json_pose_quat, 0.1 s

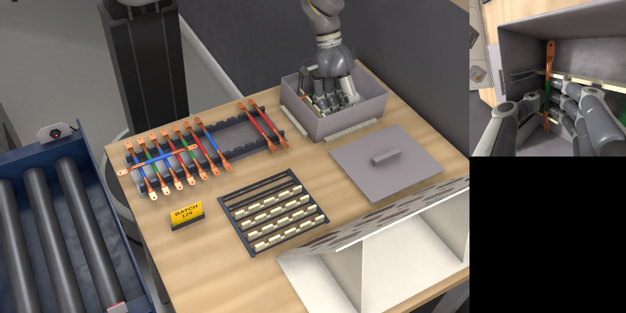R 566 303 872, 53 -1 -85, -85 2 -53, 4, tips 0 -15 176, 30 12 178, 0 12 178, -30 13 178. Base. Camera 1222 -352 1714, -58 30 -75, 47 88 -1
{"arm": {"position": [0.566, 0.303, 0.872], "rotation": [0.192, -0.672, 0.687, -0.197], "gripper": 0.004, "thumb": [0.000, -0.015, 0.176], "index": [0.030, 0.012, 0.178], "middle": [0.000, 0.012, 0.178], "ring": [-0.030, 0.013, 0.178]}, "base": [0.000, 0.000, 0.000]}

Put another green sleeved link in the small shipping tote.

{"arm": {"position": [0.566, 0.303, 0.871], "rotation": [0.193, -0.672, 0.687, -0.197], "gripper": 0.000, "thumb": [0.000, -0.007, 0.173], "index": [0.030, 0.008, 0.177], "middle": [0.000, 0.008, 0.177], "ring": [-0.030, 0.009, 0.176]}}
